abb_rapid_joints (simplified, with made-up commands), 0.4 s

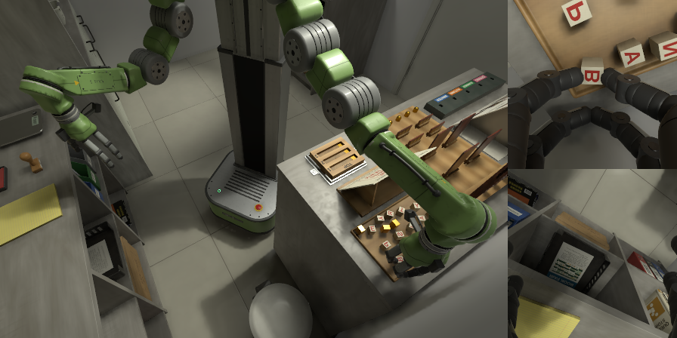R joints 7 -2 47 73 109 160 12, 503 -250 120, 0 0 -100, 0 100 0, 126, tips 18 -74 147, 18 74 147, -18 74 147, -18 -74 147. L joints 56 42 16 31 34 -104 -82, 416 685 48, 4 3 -100, -52 86 0, 12, tips 18 14 146, 18 -15 146, -18 -6 143, -18 5 142. Torso joints 742. Base. Camera 750 458 736, -52 -30 -80, -45 89 -4
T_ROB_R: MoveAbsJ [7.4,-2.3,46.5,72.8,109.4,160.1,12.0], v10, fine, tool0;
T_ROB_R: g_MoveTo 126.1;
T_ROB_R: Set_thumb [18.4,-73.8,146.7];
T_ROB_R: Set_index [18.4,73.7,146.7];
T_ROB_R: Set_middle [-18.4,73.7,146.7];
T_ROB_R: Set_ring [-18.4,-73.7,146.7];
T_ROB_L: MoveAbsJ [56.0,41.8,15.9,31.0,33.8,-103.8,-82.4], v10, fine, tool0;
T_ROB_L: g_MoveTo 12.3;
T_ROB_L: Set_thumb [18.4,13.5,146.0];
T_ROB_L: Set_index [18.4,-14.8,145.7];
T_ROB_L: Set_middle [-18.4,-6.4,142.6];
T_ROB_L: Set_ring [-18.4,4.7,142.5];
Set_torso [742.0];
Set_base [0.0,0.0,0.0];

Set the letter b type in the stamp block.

T_ROB_R: MoveAbsJ [7.4,-2.3,46.6,72.9,109.4,160.1,11.9], v10, fine, tool0;
T_ROB_L: MoveAbsJ [56.1,28.6,39.2,35.4,47.9,-126.4,-60.4], v300, fine, tool0;
T_ROB_L: g_MoveTo 0.0;
T_ROB_L: Set_thumb [18.4,3.6,142.1];
T_ROB_L: Set_index [18.4,-1.0,140.0];
T_ROB_L: Set_middle [-18.4,-1.6,140.9];
T_ROB_L: Set_ring [-18.4,0.0,140.8];
Set_base [0.1,0.0,0.0];
